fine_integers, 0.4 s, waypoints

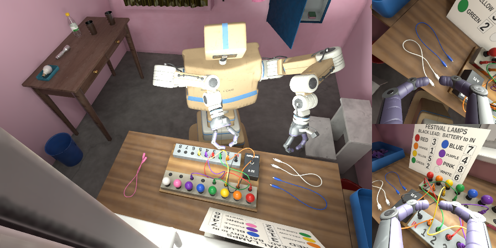R 486 -25 188, 80 22 -55, 26 -97 0, 17, tips 0 -17 130, 0 17 131. L 504 266 155, 41 -4 -91, 38 -90 21, 17, tips 0 17 130, 0 -16 130. Base. Camera 983 -135 1048, -60 -7 -80, 2 99 -10
48572,-2521,18799,-26388,-3487,-14135,1733,0,-1730,12960,0,1663,13062,50367,26607,15526,28784,6420,6102,1699,0,1726,13007,0,-1633,13016,0,0,0

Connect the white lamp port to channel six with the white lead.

48544,-2501,18768,-26380,-3494,-14130,1724,0,-1725,12960,0,1742,13070,48230,24472,9473,27479,12659,-224,1698,0,1812,12989,0,-1622,13000,26,20,2
